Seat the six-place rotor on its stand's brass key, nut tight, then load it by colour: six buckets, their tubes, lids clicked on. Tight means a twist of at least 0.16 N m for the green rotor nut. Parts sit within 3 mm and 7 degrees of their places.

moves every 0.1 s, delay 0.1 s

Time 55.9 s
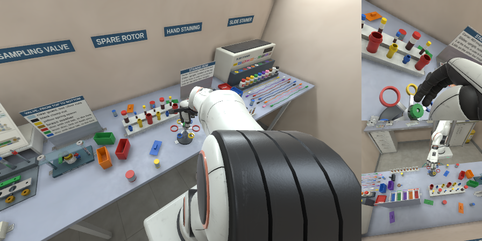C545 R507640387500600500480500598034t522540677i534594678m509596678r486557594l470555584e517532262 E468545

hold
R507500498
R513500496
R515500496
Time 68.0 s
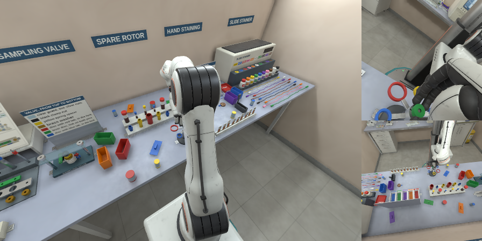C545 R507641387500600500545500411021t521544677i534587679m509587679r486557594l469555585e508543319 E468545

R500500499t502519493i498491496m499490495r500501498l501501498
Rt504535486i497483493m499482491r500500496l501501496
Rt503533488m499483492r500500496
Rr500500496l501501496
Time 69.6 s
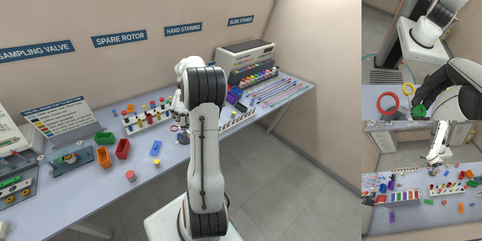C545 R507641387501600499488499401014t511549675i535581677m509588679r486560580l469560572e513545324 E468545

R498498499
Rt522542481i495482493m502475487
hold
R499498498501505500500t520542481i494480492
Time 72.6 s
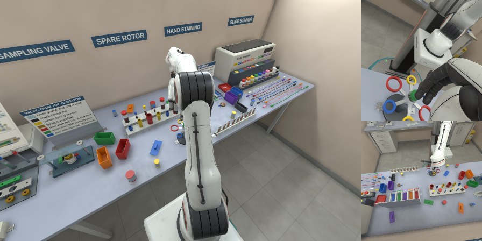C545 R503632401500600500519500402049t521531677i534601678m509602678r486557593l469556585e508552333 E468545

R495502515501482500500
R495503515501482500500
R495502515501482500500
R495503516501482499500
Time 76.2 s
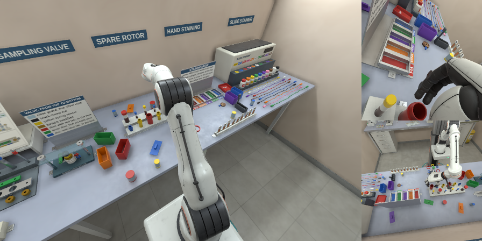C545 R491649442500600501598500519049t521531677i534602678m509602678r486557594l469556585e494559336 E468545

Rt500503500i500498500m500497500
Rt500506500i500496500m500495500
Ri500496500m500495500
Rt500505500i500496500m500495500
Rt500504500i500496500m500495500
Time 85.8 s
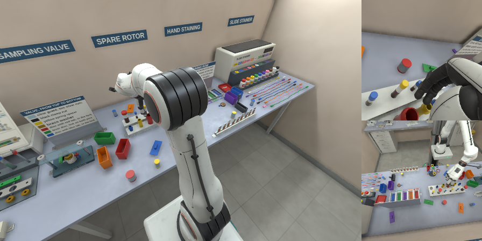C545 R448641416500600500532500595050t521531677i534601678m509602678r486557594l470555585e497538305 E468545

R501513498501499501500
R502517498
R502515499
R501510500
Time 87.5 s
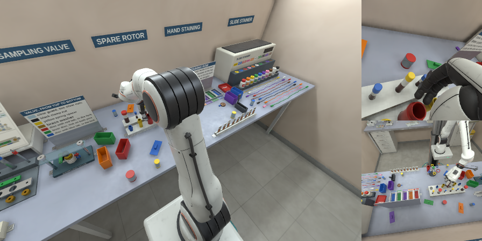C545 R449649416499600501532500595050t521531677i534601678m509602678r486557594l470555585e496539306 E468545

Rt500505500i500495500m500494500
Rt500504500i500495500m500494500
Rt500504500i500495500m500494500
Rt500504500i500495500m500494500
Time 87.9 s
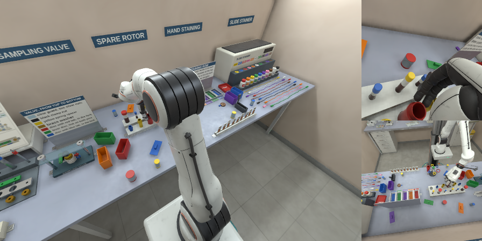C545 R449649416499600501532500595037t521536677i534595678m509595678r486557594l470555585e496539306 E468545

Rt500504500i500495500m500494500
Rt499500500i500495500m500499499
Rt500505499i500498500m500497499
Rt501515496i499495498m500493497r500501497l500501497
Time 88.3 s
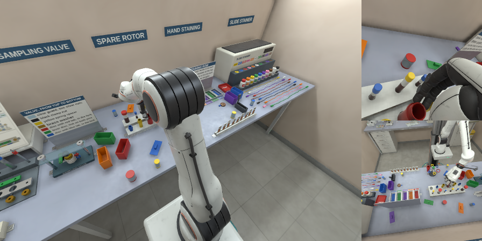C545 R449649416499600501532500595030t521538677i534590678m509589679r486557594l470555585e496539306 E468545

Rt503524494i498491497m500489496r500500496l501500496
Rt503526492i498489496m500487494r500500496l501501496
R501496499i498488496m499486494r500500496l501501496
R501491499m499485494r500500496l501501496
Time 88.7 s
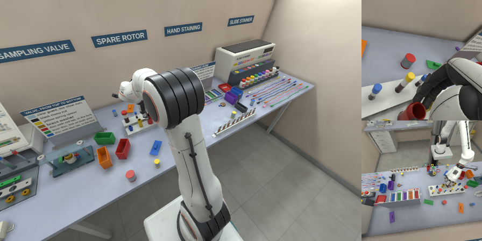C545 R449649416500600501532499595028t521541676i533589678m509590678r486557590l470556581e496539306 E468545

R502480498r500501496
R504469497r500501496l500501497
R513467490499499500500
R527472482499497500500r500501496l500501497
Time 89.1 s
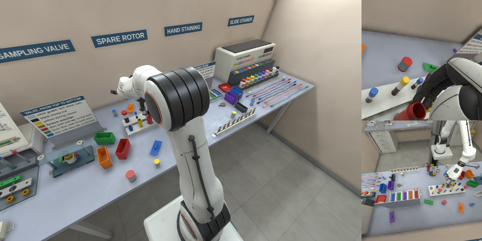C545 R450641415499600501532499595027t521541676i533590678m509590679r486558585l470557577e499537303 E468545

R537477475500496500500
R540479474500495500500r499501497l500501497
R539480474499495500500
R539480474499496500500r499502498
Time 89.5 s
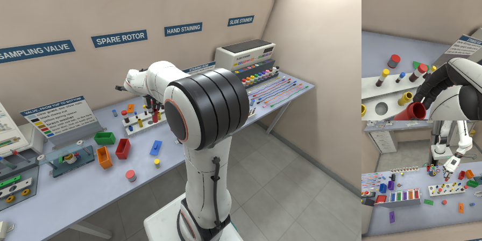C545 R463631406499600501526499597027t521541676i533590678m509590679r486558581l470558574e510532288 E468545

R539480473499496499500
R539480473499495499500
R537482475499496499500
R535485477499497499500
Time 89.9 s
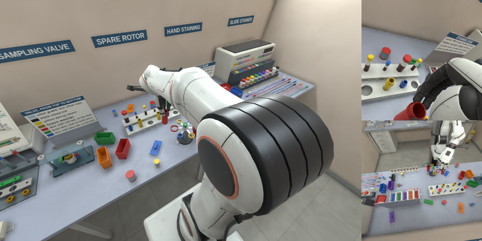C545 R480622394499600501519499598027t521541676i533590678m509590679r485560580l469559572e521531270 E468545

R526493482499497499500
R514503491
R505507497
R501504500
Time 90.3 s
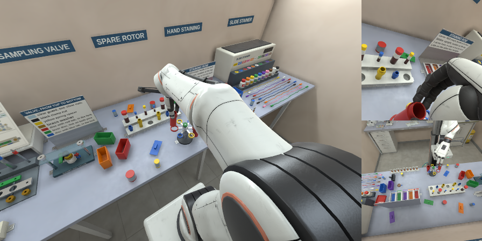C544 R491619387499600501515499599027t521541676i533590678m509590679r485560580l469559572e524533258 E468545

hold
hold
R500500500
hold
R500500500
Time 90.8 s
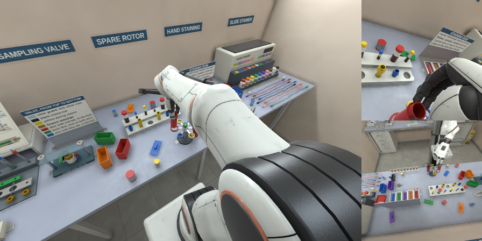C545 R491621387500600500515500599027t521541676i533590678m509590679r485560580l469559572e524533258 E468545

R500500501
hold
R500500500
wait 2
R500502499501500499500
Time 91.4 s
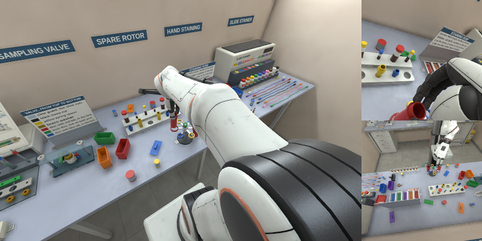C545 R491621387500600500515500599027t521541676i533590678m509590679r485560580l469559572e524533258 E468545

R499505499503500498500
R499508499503500497500
R499510499503500497500
R499512499502500498500
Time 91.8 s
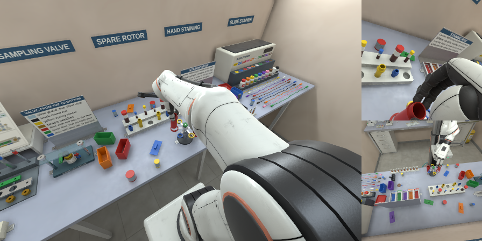C545 R491623387503600503515496599027t521541676i533590678m509590679r485560580l469559572e524533258 E468545

R500514499
R501519500
R501526500
R500529500
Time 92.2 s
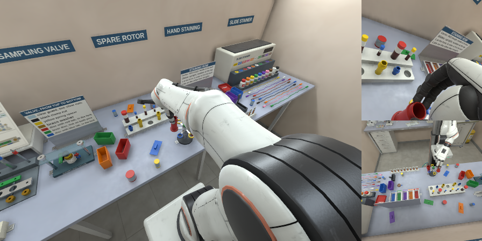C545 R491630387505600505515494599027t521542676i533590678m509590679r485560580l469559572e524533260 E468545

R500528500
R500521500
R500514499
R500506499
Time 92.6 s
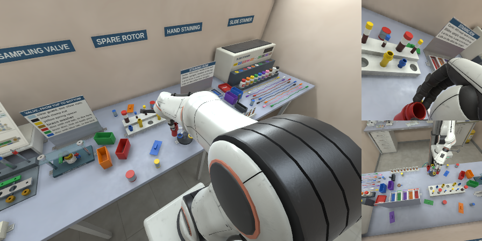C545 R491642387505600505515495599027t521542676i533590678m509590679r485560580l469559572e522532265 E468545

hold
hold
hold
hold
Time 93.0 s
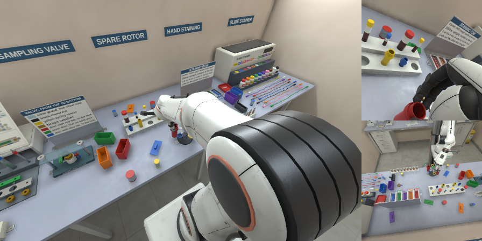C545 R491644387505600505515494599027t521542676i533590678m509590679r485560580l469559572e522532266 E468545

R501499500
hold
R501499500
Rt503523494m500484493r500502499
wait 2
Rt501512497i499494498m499492497r500499500
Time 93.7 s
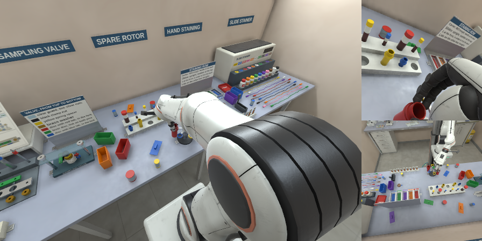C545 R491643387505600505515494599027t521541676i534589678m509589679r486561579l469559572e522532266 E468545

R500498500t500501500i500501500m499500500
Rt500499500m500501500
Rt500499500i500502500m500502500
R501495500t500499500i500502500m500503500
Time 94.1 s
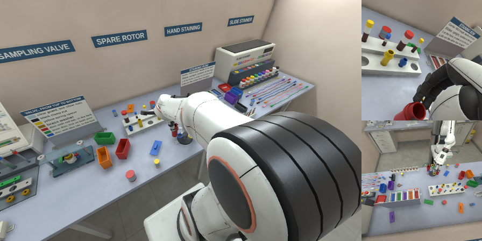C545 R491643387505600505515494599030t521540677i534591678m508590679r486560579l469559572e522532266 E468545

R500488500t500498500i500503500m500503500
R497481505500502500500t500493500i500507500m500509500r500500504l500500503
R492478512500505500500t500494500m500507499r500498505l500498505
R483489524499509501500t500497500r500496506l501497508
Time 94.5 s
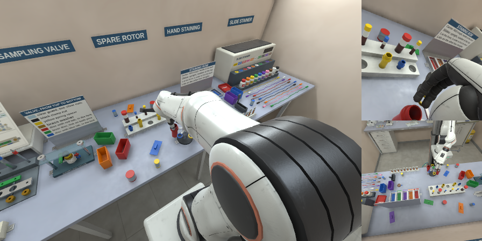C545 R490638388505600505516494598037t521536677i534595678m509595679r486560580l469559573e522532265 E468545

R476502534499513502500r500498508l501498507
R473510538499515502500l500500504
R472510539499516502500r500501505l501500502
R473509538499516502500r500500503l501500502
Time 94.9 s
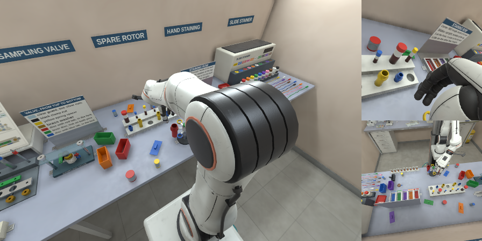C545 R481637401503600503534496594045t521533677i534599678m509600678r486557590l469556582e515531282 E468545

R474509539500515502500r500500503
R476508535500514501500l500499502
R480506529500512501500
R485504520501508501500
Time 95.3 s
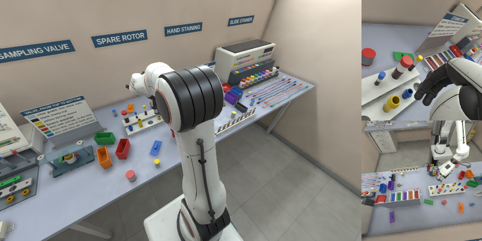C545 R469641417501600500555499583045t521533677i534599678m509600678r486557593l470556584e502537304 E468545

R492502512501504501500
R497500505501502501500
hold
hold
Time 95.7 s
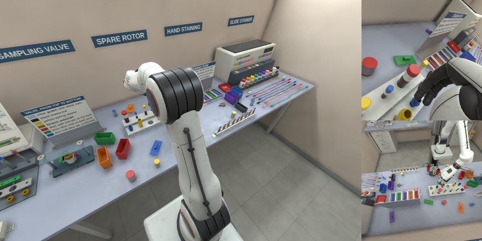C545 R465643423500600500562500578045t521533677i534599678m509600678r486557594l469555584e497541311 E468545

hold
hold
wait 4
Rt510503500i497496500m497495500
hold
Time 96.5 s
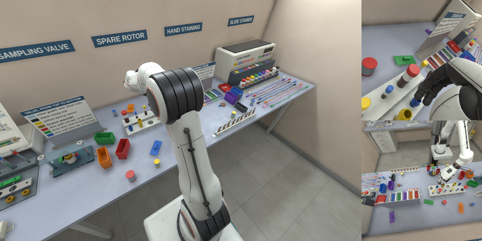C545 R465643423500600501562500578045t521533677i534599678m509600678r486557594l469555584e497541311 E468545

Ri497497500
hold
hold
hold
hold
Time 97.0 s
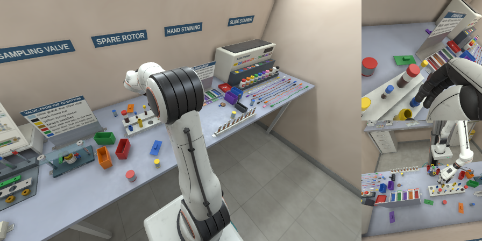C545 R465643423500600500562500578038t531536677i530596678m506595678r486557594l469555584e497541311 E468545

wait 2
R501503499
R501508499
R501515499499500500500
R501517499
R501515499
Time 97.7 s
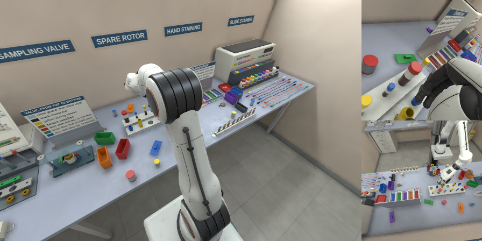C545 R465647423500600500562500578038t531536677i530596678m506595678r486557594l469555584e496542312 E468545

R500510499
R500505499
hold
R501499499
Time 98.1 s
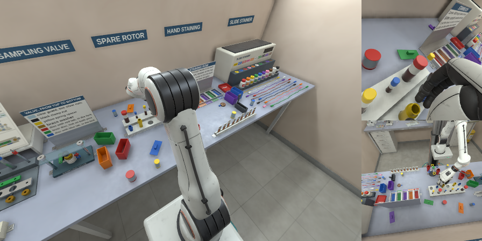C545 R465652423500600500562500578038t531536677i530596678m506595678r486557594l469555584e495543314 E468545

hold
R501499499t499506500i500497500
Rt498505501i501494499
Rt499505501i501494499
Rt500506500i501493498
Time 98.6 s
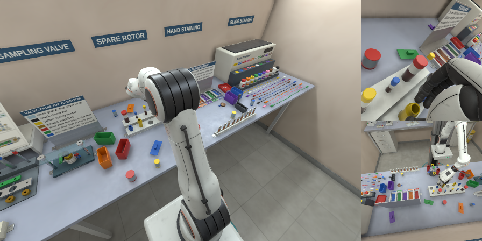C545 R465652423500600500562500578031t529541677i531591677m506595678r486557594l469555584e495543314 E468545

Rt501508500i500494499
Rt501508499i500495499
Rt501509499i499495499
Rt502511498i499494498
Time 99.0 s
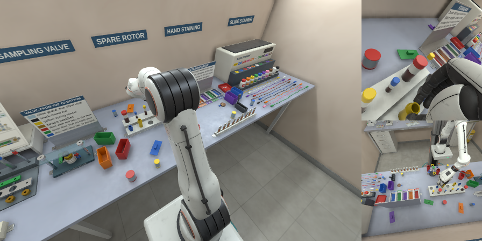C545 R465652423500600500562500578023t530546678i531587677m506595678r486557594l469555584e495543314 E468545

Rt502513497
hold
Rt502512497
Rt502512497
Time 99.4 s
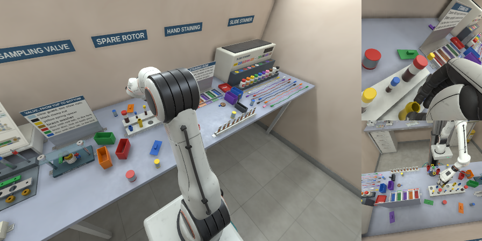C545 R465652423500600499562501578021t531549678i531588677m506595678r486557594l469555584e495543314 E468545

hold
R501499500
R501494500
R502486499
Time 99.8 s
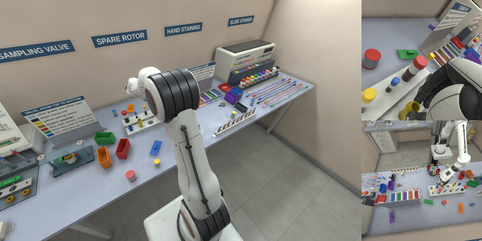C545 R465651423500600499562501578020t531550678i531589677m506595678r486557594l469555584e495543314 E468545

R504473497501502500500
R509465494500504500500
R521466485500509500500
R533472477500514500500
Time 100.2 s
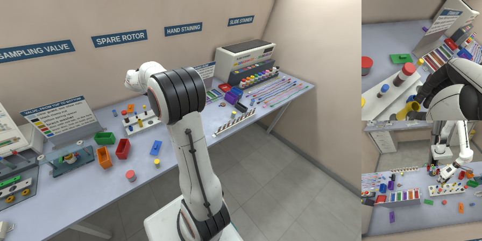C545 R468640421500600500566500575020t532550678i531589677m506595678r486557594l469555584e498540310 E468545

R538476473500516500500
R538477473499516499500
R538477473499516499500
R538477473499516499500
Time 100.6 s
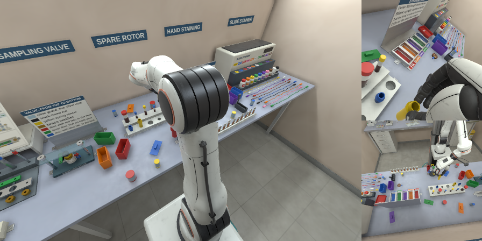C545 R483629410499600501582500558020t532550678i531589677m506595678r486557594l469555584e505535300 E468545

R537478474499516499500
R532483477498514499500
R521494485498509499500
R511504493499505499500
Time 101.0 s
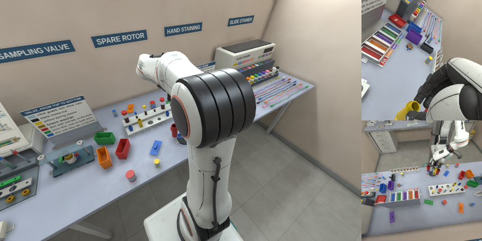C545 R498621400499600501592501539020t532550678i531589677m506595678r486557594l469555584e511532291 E468545

R504506497
hold
hold
hold
hold
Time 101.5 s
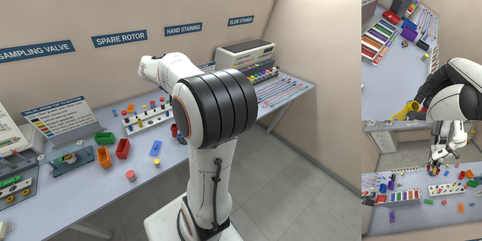C545 R500623399500600500593500536020t532550678i531589677m506595678r486557594l469555584e511532290 E468545

hold
R500500500
hold
R500500499
hold
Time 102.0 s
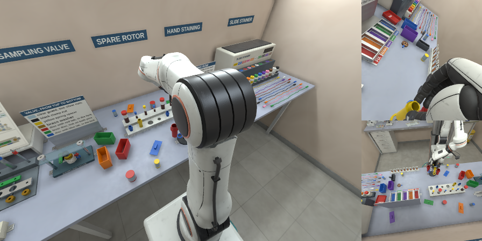C545 R500623399500600500593500536020t532550678i531589677m506595678r486557594l469555584e511532291 E468545

hold
R499504499
R498509497500500499500
R498513497
R499514498
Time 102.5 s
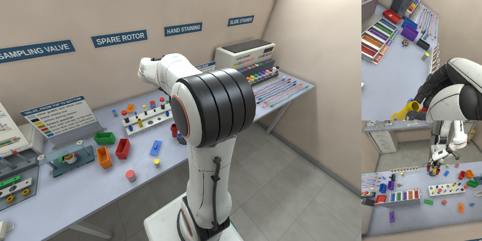C545 R499625398500600500593500536020t532550678i531589677m506595678r486557594l469555584e511533291 E468545

R500516499
R500520499
R500525499
R500528499
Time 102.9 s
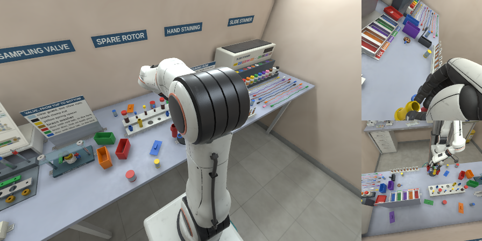C545 R498633398501600500593499537020t532550678i531589677m506595678r486557594l469555584e509533293 E468545

R500523499
R500514499
R501506499
hold
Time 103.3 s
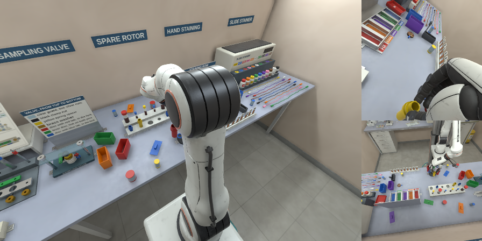C545 R498643398501600500593499537020t532550677i531589677m506595678r486557594l469555584e508534297 E468545

hold
hold
Rt503494500i500503500
R500500499t507496499i499503500
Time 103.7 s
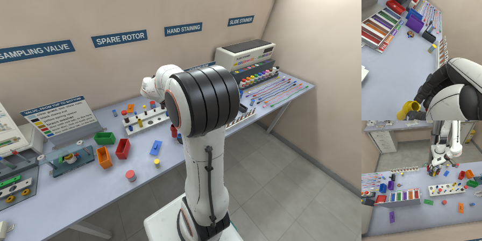C545 R498643398501600500593499536020t532550677i531589677m506595678r486557594l469555584e508534297 E468545

Rt508497498i499503500
Rt503495499i499503500
Rt496492500i500504500
Rt493491501
